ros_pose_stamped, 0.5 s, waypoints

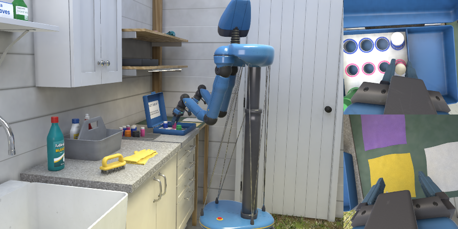R 449 -465 112, 44 0 -90, 0 -100 0, 94. L 496 -65 64, 42 -13 -90, -30 -95 0, 30. Base. Camera -253 2765 538, 26 -96 -14, -96 -26 1
right_pose: {position: {x: 0.4493, y: -0.4648, z: 0.1121}, orientation: {x: -0.975, y: 0.000, z: -0.223, w: 0.002}}
right_gripper: {position: 0.0940}
left_pose: {position: {x: 0.4960, y: -0.0648, z: 0.0642}, orientation: {x: 0.963, y: -0.150, z: 0.221, w: 0.032}}
left_gripper: {position: 0.0297}
base: {forward: 0.0000, left: 0.0000, turn_left: 0.000}

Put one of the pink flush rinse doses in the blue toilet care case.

right_pose: {position: {x: 0.4493, y: -0.4647, z: 0.1121}, orientation: {x: -0.975, y: 0.000, z: -0.223, w: 0.002}}
left_pose: {position: {x: 0.4958, y: -0.0647, z: 0.0569}, orientation: {x: 0.963, y: -0.150, z: 0.221, w: 0.032}}
left_gripper: {position: 0.0238}
base: {forward: -0.0001, left: 0.0002, turn_left: 0.000}
